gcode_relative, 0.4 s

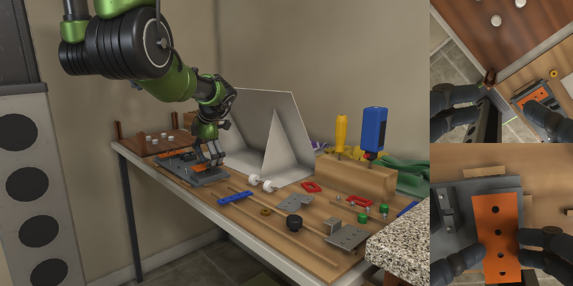R 331 9 59, 0 1 -100, 1 -100 -1, 28, tips 0 -23 130, 12 22 131, -12 23 131. L 327 423 264, 0 0 -100, 75 -66 0, 40, tips 0 29 129, 12 -28 131, -12 -28 131. Base. Camera -106 -692 366, 53 80 -28, 82 -57 -5

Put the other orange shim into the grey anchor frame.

T1 G91 G1 X0.0 Y0.0 Z-0.1 A0.0 B0.0 C0.0 S13.5
T2 G91 G1 X-0.3 Y-0.3 Z0.2 A0.0 B0.0 C0.0 S39.5
